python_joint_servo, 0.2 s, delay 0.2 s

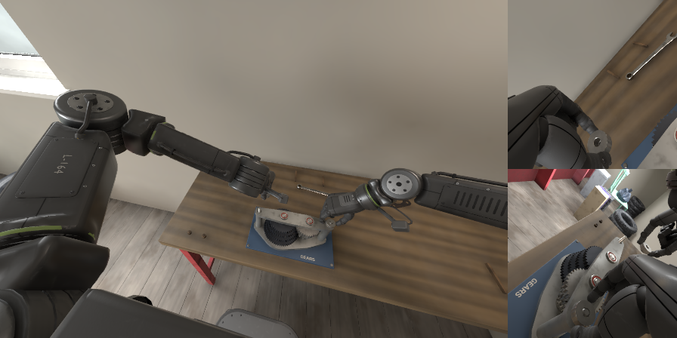R joints 101 55 -120 114 121 -43 -58, 418 -140 953, 0 0 -100, -9 100 0, 18, tips 13 18 104, 12 61 106, 6 37 62, -8 34 55, -18 33 50. L joints 100 34 -113 127 47 -71 96, 458 58 977, 1 0 -100, -99 15 0, 10, tips 12 -24 104, 13 -56 105, 6 -38 53, -8 -36 47, -18 -35 43. Torso joints 755. Base. Camera 132 18 1426, 67 16 -72, 23 -97 0
right.servo_j([1.768, 0.959, -2.095, 1.982, 2.106, -0.745, -1.005])
right.gripper.move(0.018)
right.move_thumb(0.013, 0.018, 0.104)
right.move_index(0.012, 0.061, 0.106)
right.move_middle(0.006, 0.037, 0.062)
right.move_ring(-0.008, 0.034, 0.055)
right.move_little(-0.018, 0.033, 0.050)
left.servo_j([1.750, 0.594, -1.979, 2.208, 0.814, -1.232, 1.676])
left.gripper.move(0.010)
left.move_thumb(0.012, -0.024, 0.104)
left.move_index(0.013, -0.056, 0.105)
left.move_middle(0.006, -0.038, 0.053)
left.move_ring(-0.008, -0.036, 0.047)
left.move_little(-0.018, -0.035, 0.043)
torso.move(0.755)
base.move(0.000, 0.000, 0.000)

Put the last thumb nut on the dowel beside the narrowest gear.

right.servo_j([1.770, 0.960, -2.094, 1.983, 2.106, -0.746, -1.004])
right.move_thumb(0.012, 0.019, 0.104)
right.move_middle(0.006, 0.037, 0.063)
left.servo_j([1.849, 0.612, -2.055, 2.362, 0.817, -1.263, 1.804])
left.gripper.move(0.000)
left.move_thumb(0.014, -0.035, 0.101)
left.move_index(0.014, -0.045, 0.102)
left.move_ring(-0.008, -0.036, 0.046)
torso.move(0.754)
